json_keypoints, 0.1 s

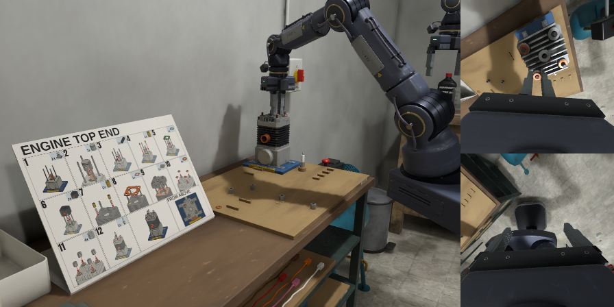R 340 -125 1210, 0 0 -100, 0 -100 0, 110. L 510 411 1074, 0 1 -100, 12 -99 -1, 16. Base. Camera -724 959 1298, 92 -28 -27, -29 -96 0
{"right": {"points": [340.8, -124.6, 1329.5, 340.5, -59.7, 1209.5, 340.4, -189.7, 1209.6]}, "left": {"points": [510.6, 410.3, 1194.0, 512.4, 393.1, 1073.9, 508.1, 429.1, 1074.1]}, "base": [0.0, 0.0, 0.000]}

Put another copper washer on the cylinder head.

{"right": {"points": [340.6, -124.6, 1329.5, 340.4, -59.7, 1209.5, 340.4, -189.7, 1209.5]}, "left": {"points": [510.4, 410.3, 1189.0, 512.0, 394.6, 1068.9, 508.1, 427.6, 1069.1]}}
